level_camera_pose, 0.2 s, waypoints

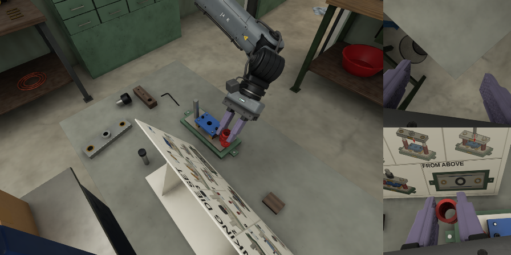R 74 489 348, -47 74 -48, -71 0 70, 27. L 402 320 160, -14 99 -8, 27 11 96, 94. Base. Camera 627, -4 79 61, 100 5 0
R518622337453574452429500570027 L601580290486599492527511596094 B500500500

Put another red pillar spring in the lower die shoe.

R514615345456574450425500566000 L600580290
